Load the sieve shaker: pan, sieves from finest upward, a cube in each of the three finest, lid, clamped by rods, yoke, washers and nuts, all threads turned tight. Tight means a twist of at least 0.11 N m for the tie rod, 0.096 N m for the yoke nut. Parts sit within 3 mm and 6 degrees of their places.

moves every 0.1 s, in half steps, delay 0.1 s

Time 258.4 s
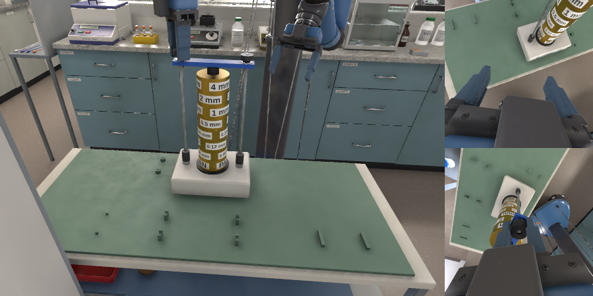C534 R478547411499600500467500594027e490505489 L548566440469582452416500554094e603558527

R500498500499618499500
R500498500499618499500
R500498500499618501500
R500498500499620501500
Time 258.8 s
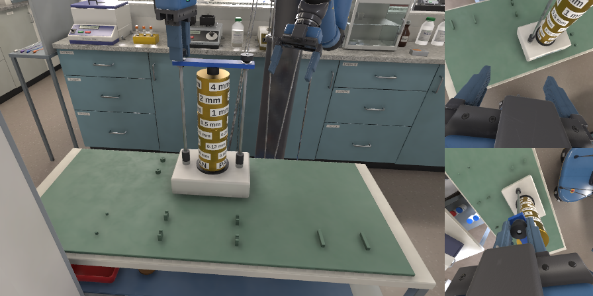C534 R478547411500600500553500585027e490505489 L548566440469582452416500554094e603558527

R500498500499620501500
R500498500499618501500
R500498500499610501510
R500498500499568501500
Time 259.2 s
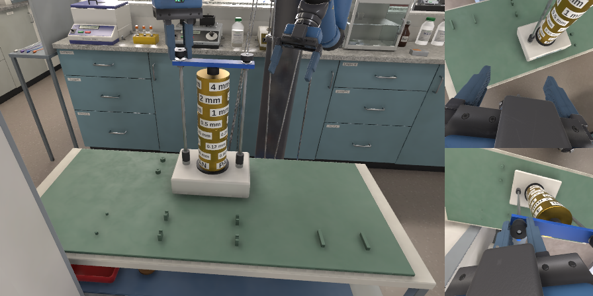C534 R478547411500600500599500514027e490505489 L548566440469582452416500554094e603558527

R500498500499524501500
hold
R501500501500492500500
R501500501500450500500
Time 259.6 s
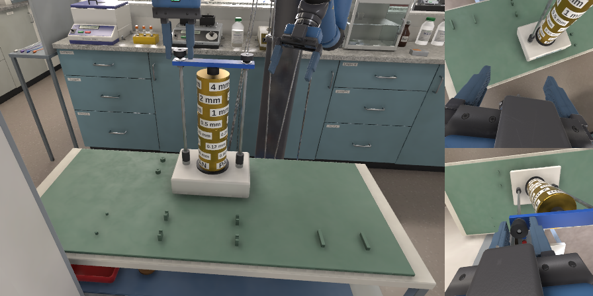C534 R478547411500600500600500505037e490505489 L548566440469582452416500554094e603558527

R500500500500406500500
R500500500500386500500
R500500500501382501500
R499500501501380501500
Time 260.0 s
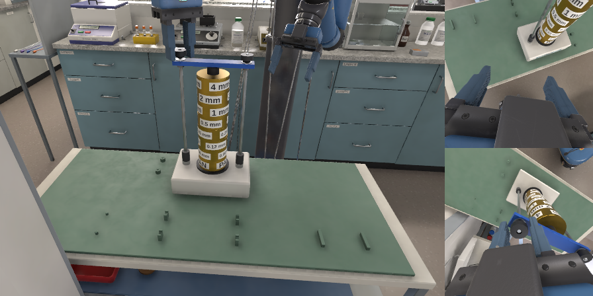C534 R478547411499600500566500575037e490505489 L548566440469582452416500554094e603558527

R500498500500380500500
R501498501500382500500
R501498501500382500500
R500500500500382500500
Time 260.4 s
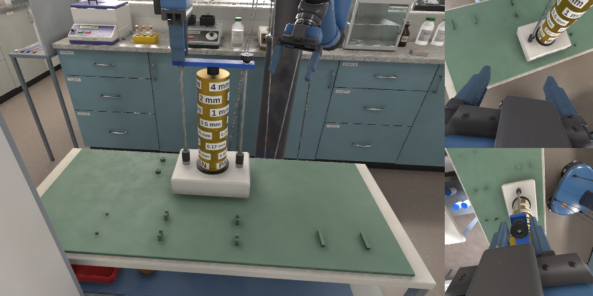C534 R478547411500600499482500598037e490505489 L548566440469582452416500554094e603558527

R499500501501382501500
R499500501501382501500
R500498500500382500500
R500498500500380500500
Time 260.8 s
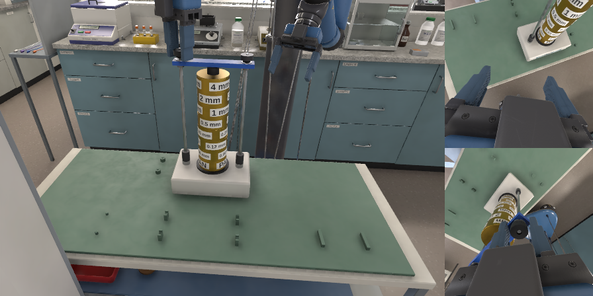C534 R478547411500600499412500548037e490505489 L548566440469582452416500554094e603558527

R501498501501380501500
R501500501501382501500
R500500500500382500500
R500500500500382500500
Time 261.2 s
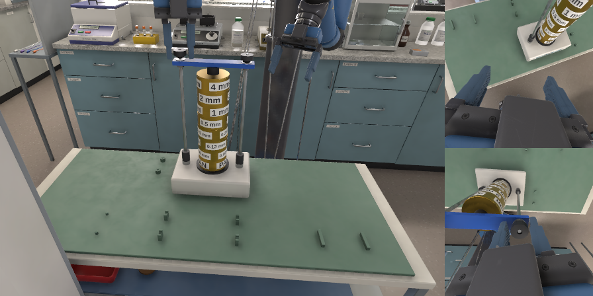C534 R478547411500600500408500461037e490505489 L548566440469582452416500554094e603558527

R500498500501382501500
R500498500501382501500
R500498500500380500500
R500500500500380500500
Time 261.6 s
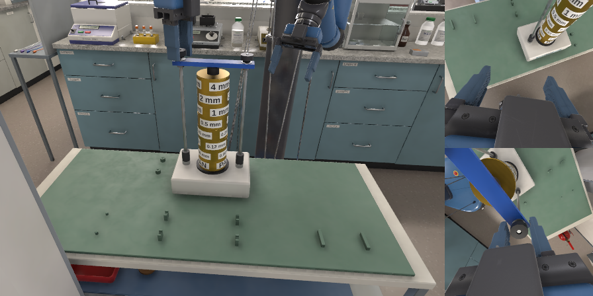C534 R478547411500600500474500403037e490505489 L548566440469582452416500554094e603558527

R501500501500382500500
R501498501500382500500
R500498500501382501500
R500498500501382501500
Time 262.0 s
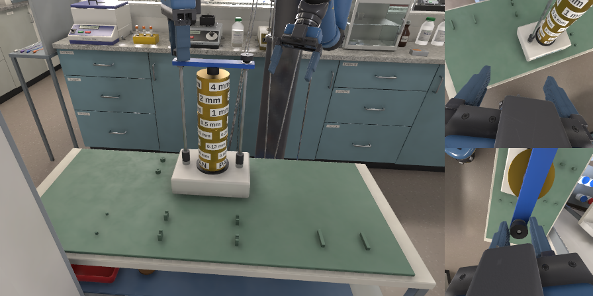C534 R478547411500600500559500419037e490505489 L548566440469582452416500554094e603558527

R500500500500390500463
R500500500500430500500
hold
hold
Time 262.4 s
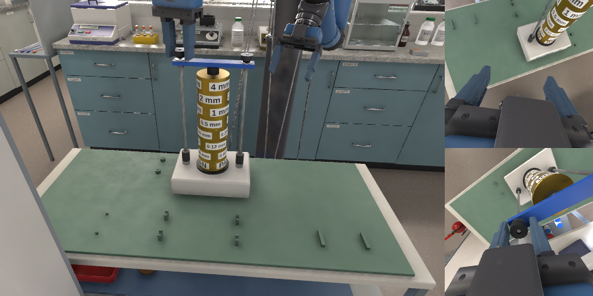C534 R478547411499600500592501461037e490504489 L548566440469582452416500554094e603558527

hold
hold
hold
hold
R501500501500550500500
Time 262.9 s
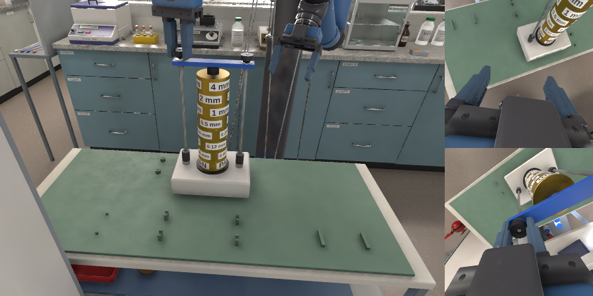C534 R478547411499600500592501460027e490504489 L548566440469582452416500554094e603558527

R501500501499600499500
R501500501499616499500
R501500501500618500500
R501500501499618499500
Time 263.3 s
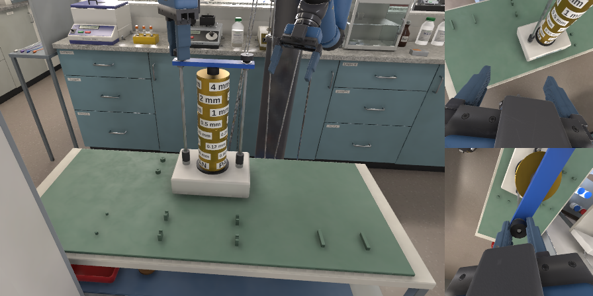C534 R478547411499600500534500406027e490505489 L548566440469582452416500554094e603558527

R501500501499618499500
R501500499500618500500
R501500499499620499500
R501500499497620500500
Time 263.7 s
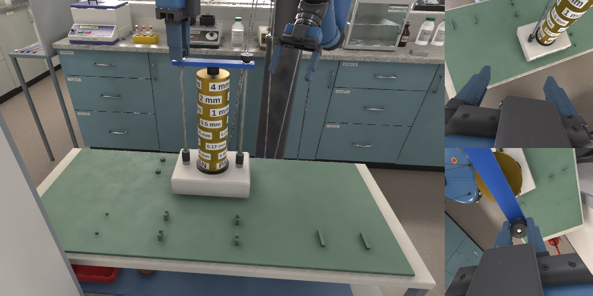C534 R478547412500600500448500415027e490504489 L548566440469582452416500554094e603558527

R501500499499618501500
R501500499499618501500
R501500499497618500500
R500500500497618500500
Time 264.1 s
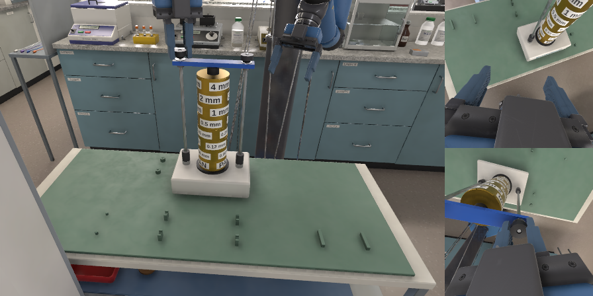C534 R478547412500600500401500488027e490505489 L548566440469582452416500554094e603558527

R500500500499620501500
R500500500500620500500
R500500500500618500500
R500500500500618500500
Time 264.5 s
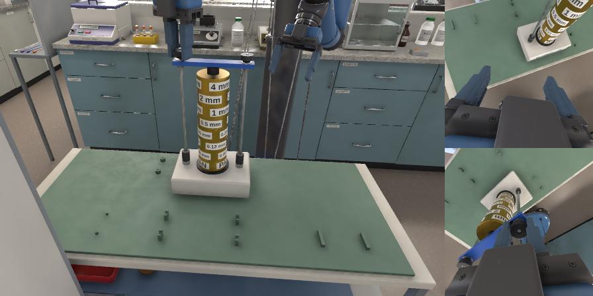C534 R478547412500600500429500570027e490505489 L548566440469582452416500554094e603558527

R500500500500618500500
R500500500500618500500
R500500500500620500500
R500500500500620500500
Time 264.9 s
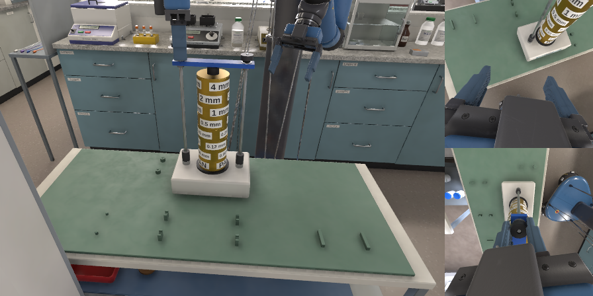C534 R478547411500600500511500599027e490505489 L548566440469582452416500554094e603558527

R500500500500618500500
R500500500499618501500
R500500500499618501500
R500500500499618499500
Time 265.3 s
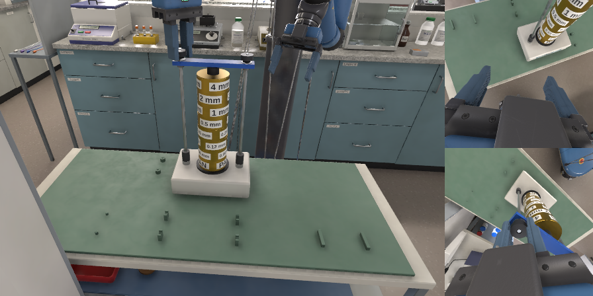C534 R478547411500600500584500554027e490505489 L548566440469582452416500554094e603558527

R500500500499612499510
R500500500500570500500
hold
hold
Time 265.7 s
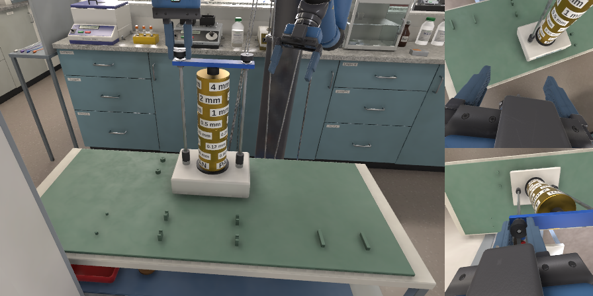C534 R478547411500600500600500503027e490504489 L548566440469582452416500554094e603558527

R501500501499500501500
hold
R500500500500492500500
R500498500500450500500
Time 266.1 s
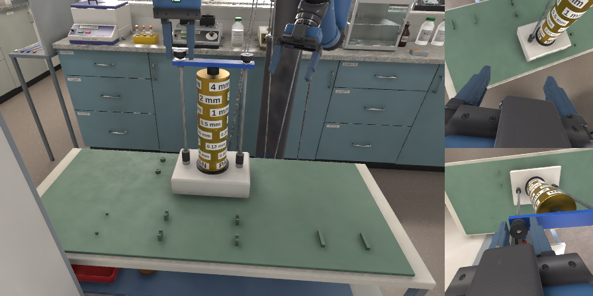C534 R478547411499600500600501505037e490505489 L548566440469582452416500554094e603558527

R499498501500406500500
R499500501500386500500
R500500500501382501500
R500498500501380501500
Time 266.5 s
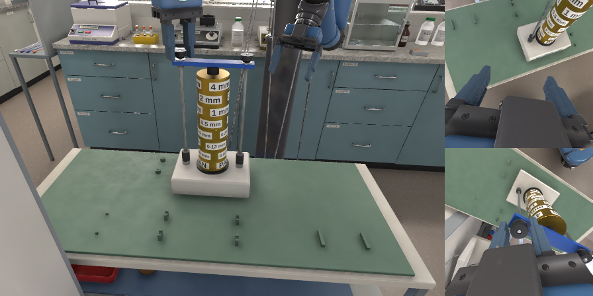C534 R478547411499600500566501575037e490505489 L548566440469582452416500554094e603558527

R500498500500382500500
R500498500500382500500
R501500501501380501500
R501500501501382501500
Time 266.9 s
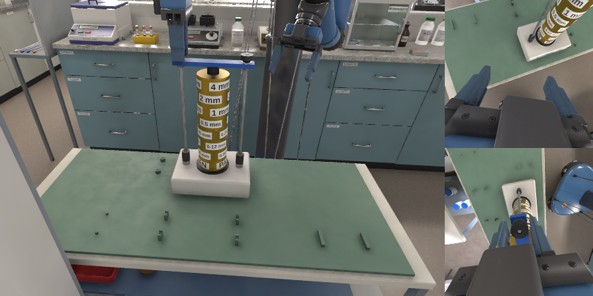C534 R478547411499600499482500598037e490505489 L548566440469582452416500554094e603558527

R500500500501382499500
R500498500501382499500
R500498500500382500500
R500500500500382500500
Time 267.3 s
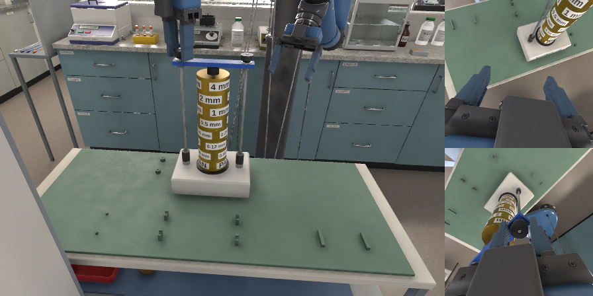C534 R478547411500600500412500547037e490505489 L548566440469582452416500554094e603558527

R500500500501382501500
R500498500500380500500
R501498501500380500500
R500500503500382500500
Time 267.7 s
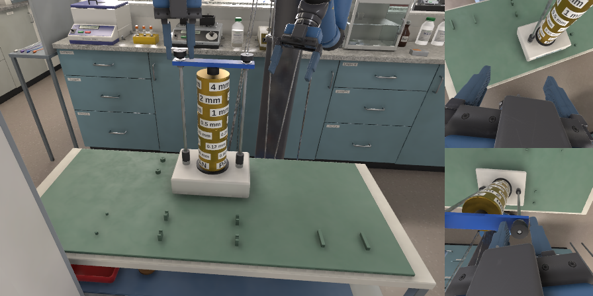C534 R478547411500600500408500460037e490505489 L548566440469582452416500554094e603558527

R500500500500382500500
R500498500500382500500
R500498500499382501500
R500500500499380501500
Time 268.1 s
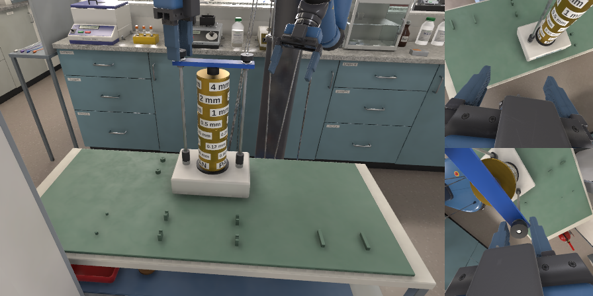C534 R478547411500600500474500404037e490505489 L548566440469582452416500554094e603558527

R500500500501382501500
R500498500501382501500
R501498501500382500500
R500500503500382500500
